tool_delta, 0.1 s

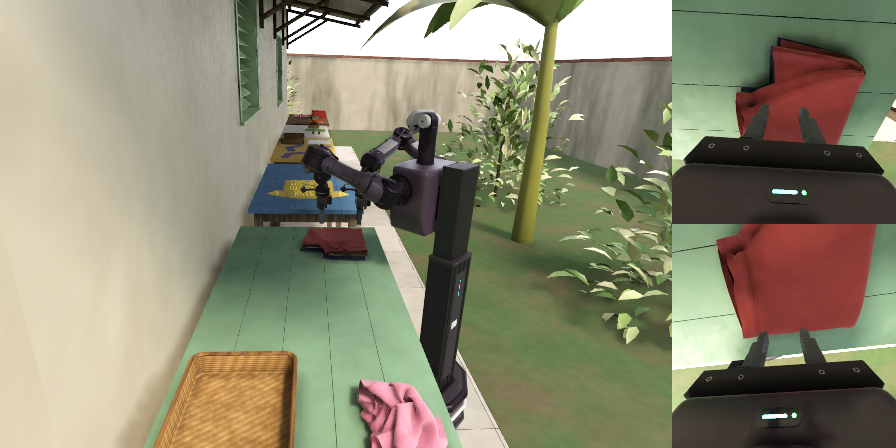R 127 667 1856, -7 100 0, -2 0 100, 45. L -46 667 1855, 0 100 0, -2 0 100, 44. Base. Camera 1625, 1 35 94, 100 -3 0

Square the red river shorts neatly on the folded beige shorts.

R500500500500500500500 L499497502 B500500500
